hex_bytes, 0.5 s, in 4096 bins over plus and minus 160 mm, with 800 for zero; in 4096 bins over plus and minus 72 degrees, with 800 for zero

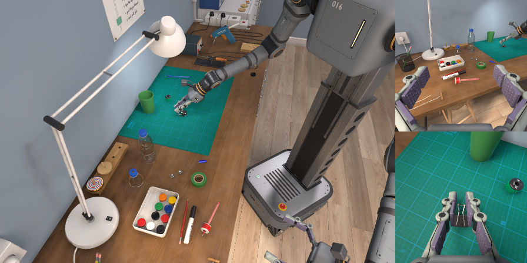R -111 836 898, -74 67 -8, -11 0 99, 16. L 190 660 223, -80 7 59, 59 4 80, 106. Camera 886, -1 75 66, 100 2 0

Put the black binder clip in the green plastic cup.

77A809880800800800B9F800800800800800800000
